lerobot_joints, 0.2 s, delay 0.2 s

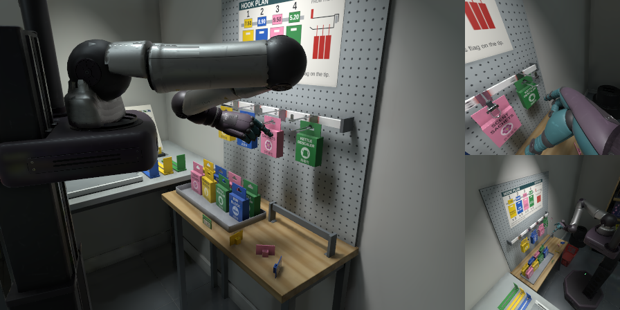R joints 22 88 66 132 21 -108 2, 474 176 372, 67 41 -62, 59 -80 11, 69, tips 15 -10 124, 15 104 124, 7 44 75, -10 40 66, -22 39 60. Torso joints 913. Base. Camera 84 -668 606, 34 89 -31, 93 -35 0
{"j1.pos": 22.1, "j2.pos": 88.0, "j3.pos": 66.1, "j4.pos": 131.9, "j5.pos": 21.1, "j6.pos": -108.1, "j7.pos": 1.5, "grip.pos": 72, "thumb_x.pos": 14.8, "thumb_y.pos": -10.0, "thumb_z.pos": 123.7, "index_x.pos": 15.1, "index_y.pos": 103.6, "index_z.pos": 124.4, "middle_x.pos": 6.6, "middle_y.pos": 44.0, "middle_z.pos": 74.5, "ring_x.pos": -9.8, "ring_y.pos": 40.4, "ring_z.pos": 66.3, "little_x.pos": -21.5, "little_y.pos": 38.7, "little_z.pos": 59.9, "t1.pos": 913.1, "forward.pos": 0.0, "left.pos": 0.0, "turn_left.pos": 0.0}

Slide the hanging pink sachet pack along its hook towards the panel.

{"j1.pos": 3.2, "j2.pos": 84.1, "j3.pos": 52.8, "j4.pos": 122.0, "j5.pos": 25.2, "j6.pos": -115.4, "j7.pos": 30.1, "grip.pos": 72, "thumb_x.pos": 14.8, "thumb_y.pos": -10.0, "thumb_z.pos": 123.9, "index_x.pos": 15.1, "index_y.pos": 103.5, "index_z.pos": 124.7, "middle_x.pos": 6.6, "middle_y.pos": 44.0, "middle_z.pos": 73.7, "ring_x.pos": -9.9, "ring_y.pos": 40.6, "ring_z.pos": 65.8, "little_x.pos": -21.1, "little_y.pos": 39.2, "little_z.pos": 59.7, "t1.pos": 912.5, "forward.pos": -0.1, "left.pos": 0.1, "turn_left.pos": 0.0}
